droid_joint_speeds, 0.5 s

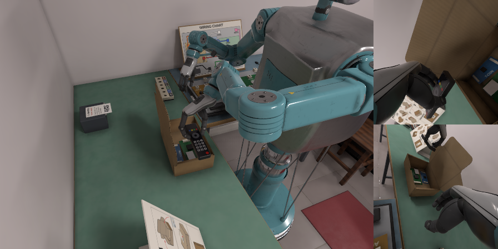R joints 4 40 10 128 63 -88 -21, 381 -291 154, 0 0 -100, 71 71 0, 40, tips 15 20 124, 21 74 125, 4 75 125. L joints 94 10 -102 112 47 -111 98, 446 65 198, 6 38 -92, -99 -10 -10, 36, tips 13 -19 124, 21 -70 125, 4 -71 125. Torso joints 328. Base. Camera 600 581 728, -18 -72 -67, -97 23 1

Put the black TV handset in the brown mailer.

[0.00, 0.00, 0.00, 0.00, 0.00, 0.00, 0.00, 0.58, 0.000, 0.000, 0.000, 0.000, 0.000, 0.000, 0.000, 0.000, 0.000, -0.41, -0.52, -0.02, -0.70, -0.33, 0.06, -0.13, 0.78, 0.000, 0.000, 0.000, 0.000, 0.000, 0.000, 0.000, 0.000, 0.000, 0.002, 0.000, 0.000, 0.000]
